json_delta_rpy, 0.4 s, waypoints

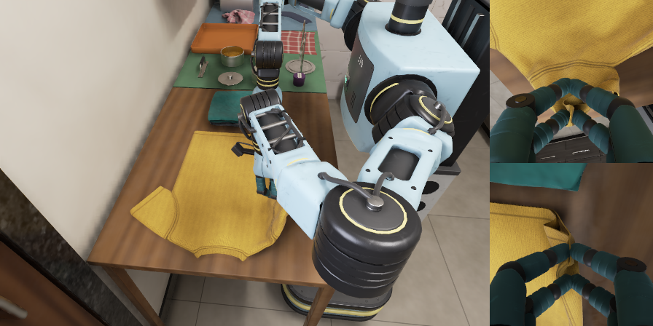R 324 -65 79, 0 6 -100, -99 -12 -1, 0, tips 18 -7 128, 19 5 127, -19 5 127, -19 -5 127. L 281 217 114, -20 8 -98, -38 -93 0, 0, tips 18 3 131, 19 -6 133, -19 -8 130, -19 7 129. Base. Camera 301 645 658, 9 -68 -72, -99 -11 -2

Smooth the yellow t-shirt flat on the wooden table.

{"right": {"position": {"x": -26.3, "y": -6.9, "z": -8.2}, "rotation": {"roll": -2.9, "pitch": -0.1, "yaw": -3.7}, "thumb": {"thumb_x": 0.3, "thumb_y": 19.4, "thumb_z": -11.6}, "index": {"index_x": 0.0, "index_y": -27.7, "index_z": -20.2}, "middle": {"middle_x": 0.0, "middle_y": -28.0, "middle_z": -20.2}, "ring": {"ring_x": 0.0, "ring_y": 27.8, "ring_z": -20.1}}, "left": {"position": {"x": 2.0, "y": -3.1, "z": 0.8}, "rotation": {"roll": 0.1, "pitch": -0.3, "yaw": 0.0}, "thumb": {"thumb_x": 0.1, "thumb_y": -26.7, "thumb_z": -19.2}, "index": {"index_x": 0.0, "index_y": 41.5, "index_z": -34.8}, "middle": {"middle_x": 0.0, "middle_y": 36.1, "middle_z": -27.5}, "ring": {"ring_x": 0.0, "ring_y": -35.0, "ring_z": -26.3}}}
